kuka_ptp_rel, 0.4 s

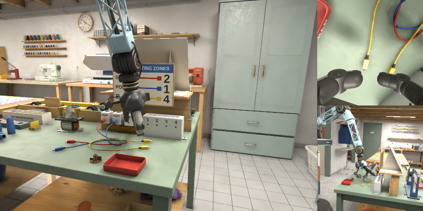R joints -5 59 0 99 -16 12 -29, 772 50 78, 18 -4 -98, 65 76 9, 21, tips 0 -24 157, 30 125 157, 0 21 160, -30 124 157. Torso joints 697. Camera 189 -426 334, 82 54 -20, 55 -84 1

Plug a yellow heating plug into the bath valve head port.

PTP_REL {A1 -5.75, A2 3.87, A3 -6.17, A4 -3.14, A5 -1.28, A6 0.41, A7 13.61}
GRIP(21.5)
